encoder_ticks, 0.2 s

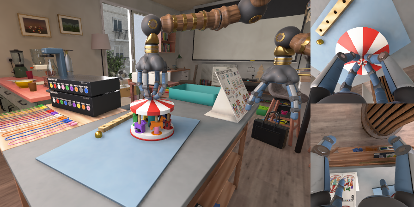R joints 50 -19 -74 118 -20 -111 -74, 407 11 130, 0 0 -100, 0 100 0, 195, tips 0 -110 179, 109 0 179, 0 109 179, -109 0 179. L joints -21 66 110 114 -60 -83 56, 446 542 178, 0 0 -100, 90 -43 0, 23, tips 0 21 179, 21 -1 178, 0 -21 179, -21 1 178. Torso joints 548. Base. Camera -259 548 346, 96 -3 -28, -3 -100 0
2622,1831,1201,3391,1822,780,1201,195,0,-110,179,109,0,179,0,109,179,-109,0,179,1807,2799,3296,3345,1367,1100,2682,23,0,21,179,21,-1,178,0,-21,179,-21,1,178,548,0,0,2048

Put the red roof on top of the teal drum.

2622,1831,1201,3391,1822,780,1201,195,0,-110,179,109,0,179,0,109,179,-109,0,179,1808,2799,3295,3345,1368,1100,2682,8,0,16,176,14,0,174,0,-13,175,-13,1,174,548,0,0,2048
